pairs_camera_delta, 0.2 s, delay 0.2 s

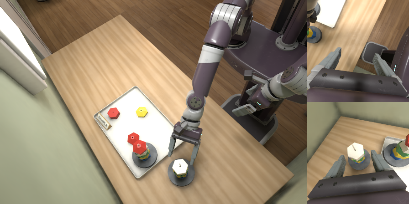R 104 203 796, -18 94 28, -91 -27 31, 74. L 326 1 770, -24 27 93, 63 -69 36, 94. Base. Camera 923, -14 -49 -86

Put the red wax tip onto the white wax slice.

R: position x=-42 y=-74 z=+29 rotation rx=-2.7 ry=-3.2 rz=-5.3 | L: position x=+0 y=-1 z=+0 rotation rx=-0.2 ry=+0.0 rz=+0.0 | base forward=+0 left=+0 turn_left=+0.0
